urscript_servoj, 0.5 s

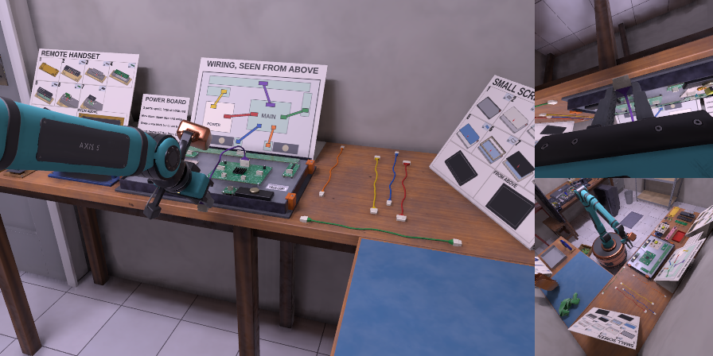R joints -2 -13 129 -3 22 4, 630 20 856, 66 1 -75, -1 100 0, 26. Base. Camera -105 -508 1347, 81 40 -44, 44 -90 -1
servoj([-0.0422, -0.2270, 2.2592, -0.0467, 0.3910, 0.0673])
rq_move(195)
set_base([0.000, 0.000, 0.0000])

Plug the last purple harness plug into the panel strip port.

servoj([-0.0546, -0.0923, 2.0260, 0.1065, 0.5478, -0.1553])
rq_move(255)
set_base([0.000, 0.000, 0.0004])
